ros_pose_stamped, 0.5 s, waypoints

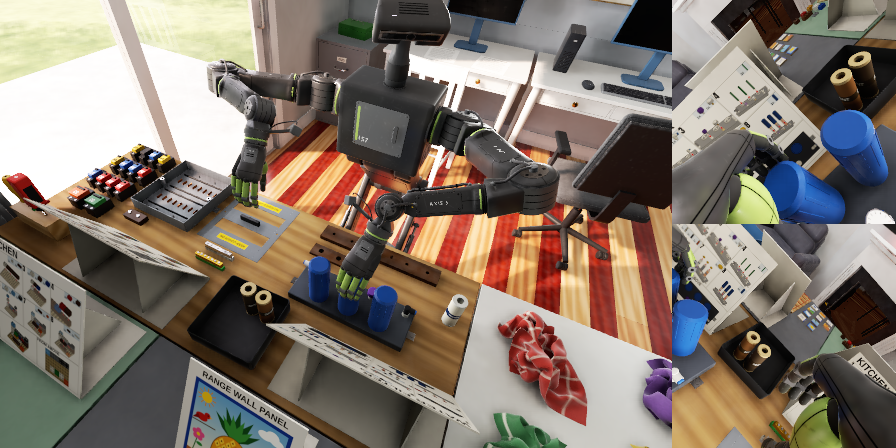R 430 -210 269, 0 -1 -100, 97 26 0, 52, tips 15 13 124, 21 80 126, 4 81 125, -12 81 122, -28 83 109. L 489 114 168, 0 0 -100, -98 18 0, 67, tips 15 -6 124, 22 -88 125, 4 -88 126, -13 -88 122, -28 -90 109. Base. Camera 964 272 891, -63 -28 -72, -46 89 5
right_pose: {position: {x: 0.4302, y: -0.2098, z: 0.2685}, orientation: {x: 0.607, y: 0.794, z: -0.003, w: 0.005}}
right_gripper: {position: 0.0522}
right_thumb: {thumb_x: 0.0148, thumb_y: 0.0133, thumb_z: 0.1240}
right_index: {index_x: 0.0209, index_y: 0.0803, index_z: 0.1255}
right_middle: {middle_x: 0.0038, middle_y: 0.0806, middle_z: 0.1253}
right_ring: {ring_x: -0.0123, ring_y: 0.0807, ring_z: 0.1217}
right_little: {little_x: -0.0277, little_y: 0.0827, little_z: 0.1091}
left_pose: {position: {x: 0.4890, y: 0.1144, z: 0.1678}, orientation: {x: 0.642, y: -0.767, z: 0.001, w: 0.003}}
left_gripper: {position: 0.0666}
left_thumb: {thumb_x: 0.0148, thumb_y: -0.0061, thumb_z: 0.1241}
left_index: {index_x: 0.0215, index_y: -0.0876, index_z: 0.1251}
left_middle: {middle_x: 0.0036, middle_y: -0.0880, middle_z: 0.1256}
left_ring: {ring_x: -0.0126, ring_y: -0.0876, ring_z: 0.1216}
left_little: {little_x: -0.0277, little_y: -0.0898, little_z: 0.1090}
base: {forward: 0.0000, left: 0.0000, turn_left: 0.000}

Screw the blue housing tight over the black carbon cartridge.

right_pose: {position: {x: 0.4303, y: -0.2113, z: 0.2678}, orientation: {x: 0.607, y: 0.794, z: -0.002, w: 0.005}}
right_gripper: {position: 0.0521}
right_thumb: {thumb_x: 0.0149, thumb_y: 0.0130, thumb_z: 0.1240}
right_index: {index_x: 0.0209, index_y: 0.0802, index_z: 0.1255}
right_middle: {middle_x: 0.0039, middle_y: 0.0811, middle_z: 0.1252}
right_ring: {ring_x: -0.0123, ring_y: 0.0809, ring_z: 0.1217}
right_little: {little_x: -0.0276, little_y: 0.0829, little_z: 0.1091}
left_pose: {position: {x: 0.4923, y: 0.1131, z: 0.1672}, orientation: {x: 0.955, y: -0.295, z: 0.002, w: 0.002}}
left_thumb: {thumb_x: 0.0145, thumb_y: -0.0057, thumb_z: 0.1241}
left_middle: {middle_x: 0.0036, middle_y: -0.0878, middle_z: 0.1256}
left_ring: {ring_x: -0.0126, ring_y: -0.0875, ring_z: 0.1215}
left_little: {little_x: -0.0280, little_y: -0.0899, little_z: 0.1094}
